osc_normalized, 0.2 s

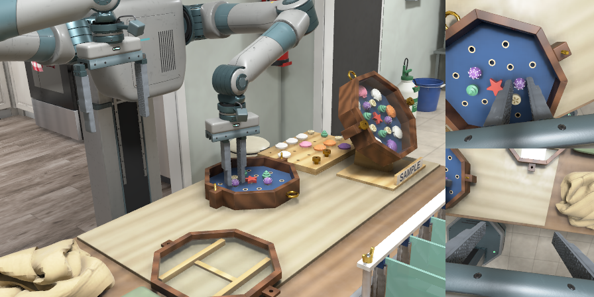R 463 -381 266, 0 0 -100, 0 -100 0, 128. L 535 -101 47, 0 0 -100, -37 -93 0, 27. Base. Camera 1359 -962 566, -66 66 -34, 72 69 -5

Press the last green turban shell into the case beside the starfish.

[0.002, -0.002, -0.001, 0.000, 0.000, 0.000, -1.00, -0.004, 0.104, 0.163, 0.002, 0.001, 0.027, 0.58, 0.000, 0.000, 0.000]
